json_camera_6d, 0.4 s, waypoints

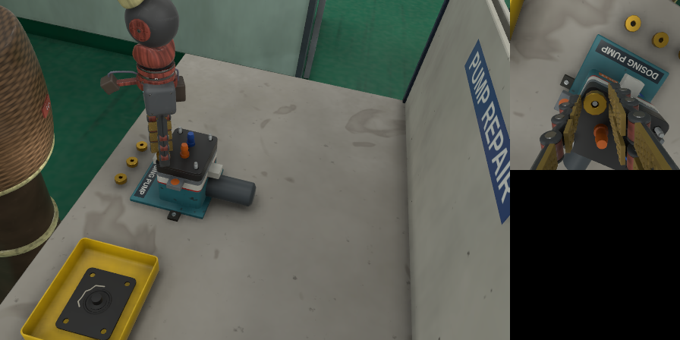R -187 -40 845, -10 70 71, -28 -70 65, 32. Camera 737, 10 -70 -71
{"arm": {"position": [-0.187, -0.040, 0.845], "rotation": [-0.955, 0.134, -0.265, -0.280, -0.702, 0.655], "gripper": 0.032}}

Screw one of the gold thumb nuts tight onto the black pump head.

{"arm": {"position": [-0.186, -0.040, 0.844], "rotation": [-0.387, 0.627, -0.676, -0.916, -0.343, 0.207], "gripper": 0.032}}
